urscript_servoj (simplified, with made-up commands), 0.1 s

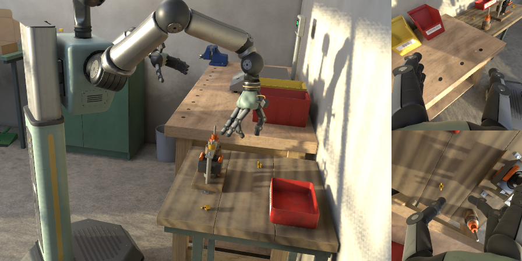R joints -19 134 2 97 -66 32 -65, 462 -554 145, -2 -13 -99, -100 4 1, 44, tips 0 -31 145, 23 102 129, 0 30 147, -23 98 134. L joints 50 55 -26 128 -65 9 158, 493 78 205, 29 -83 -48, -95 -19 -25, 126, tips 0 76 145, 23 -74 147, 0 -74 147, -23 -74 147. Torso joints 612. Camera -352 -1507 621, 49 79 -36, 86 -51 5
right: servoj([-0.3380, 2.3408, 0.0369, 1.6868, -1.1519, 0.5499, -1.1336])
right: rq_move(166)
right: set_thumb([0.000, -0.031, 0.145])
right: set_index([0.023, 0.102, 0.129])
right: set_middle([0.000, 0.030, 0.147])
right: set_ring([-0.023, 0.098, 0.134])
left: servoj([0.8682, 0.9634, -0.4568, 2.2345, -1.1308, 0.1484, 2.7580])
left: rq_move(0)
left: set_thumb([0.000, 0.076, 0.145])
left: set_index([0.023, -0.074, 0.147])
left: set_middle([0.000, -0.074, 0.147])
left: set_ring([-0.023, -0.074, 0.147])
set_torso([0.612])

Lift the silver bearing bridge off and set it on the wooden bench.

right: servoj([-0.0933, 2.3180, -0.0819, 1.8808, -1.2116, 0.4551, -1.1813])
right: rq_move(165)
right: set_thumb([0.000, -0.032, 0.145])
right: set_ring([-0.023, 0.101, 0.130])
left: servoj([0.8698, 0.9621, -0.4580, 2.2335, -1.1318, 0.1470, 2.7583])
